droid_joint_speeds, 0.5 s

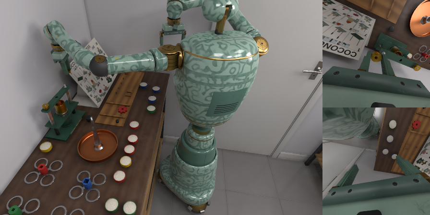R joints 133 -17 -85 87 -87 105 -109, 236 158 374, 0 -1 -100, 0 100 -1, 110. L joints 94 100 -71 68 135 -136 92, 240 728 288, 0 -1 -100, -96 28 0, 29. Torso joints 378. Base. Camera -792 538 892, 71 -23 -67, -28 -96 4

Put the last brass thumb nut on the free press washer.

[0.00, 0.00, 0.00, 0.00, 0.00, 0.00, 0.00, 0.00, 0.00, -0.03, -0.08, -0.35, -0.18, 0.20, -0.34, 1.00, 0.000, 0.000, 0.000, 0.000]
